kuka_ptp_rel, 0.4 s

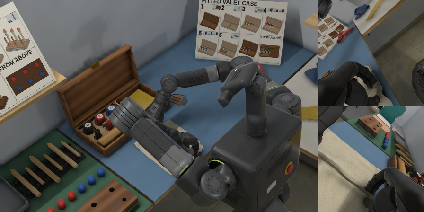R joints 83 29 -88 80 107 -55 -47, 523 -37 16, 0 2 -100, 4 100 2, 12, tips 15 31 125, 24 59 125, 6 57 125, -10 40 66, -21 40 60. L joints 126 8 -144 120 113 2 -13, 325 -26 15, 1 -1 -100, 4 100 -1, 23, tips 14 -22 125, 24 -62 125, 6 -58 125, -10 -40 66, -21 -39 59. Torso joints 231. Base. Camera -484 926 1496, 51 -51 -69, -73 -68 -5

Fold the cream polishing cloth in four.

R: GRIP(0.0)
R: SET_thumb({thumb_x -0.1, thumb_y 6.7, thumb_z 0.0})
R: SET_index({index_x 0.1, index_y -7.0, index_z 0.2})
R: SET_middle({middle_x 0.0, middle_y -7.2, middle_z 0.2})
L: GRIP(4.4)
L: SET_thumb({thumb_x -0.5, thumb_y -6.9, thumb_z 0.2})
L: SET_index({index_x 0.0, index_y 7.0, index_z 0.6})
L: SET_middle({middle_x 0.0, middle_y 7.1, middle_z 0.2})
